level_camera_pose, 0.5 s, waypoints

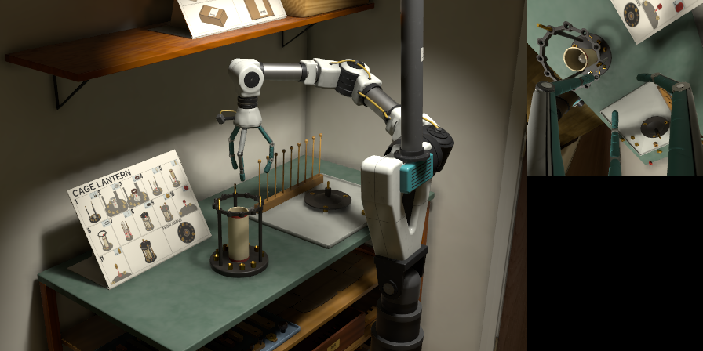R -48 853 2083, -1 100 0, 27 0 96, 95, tips 0 -52 200, 47 27 200, -48 28 200. Base. Camera 1108, 0 38 92, 100 0 0
R488713771499600500527500596095t500500500i500500500m500500500 B500500500

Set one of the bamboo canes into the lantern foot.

R493715812500600500552500585050t500525500i479488500m520488500
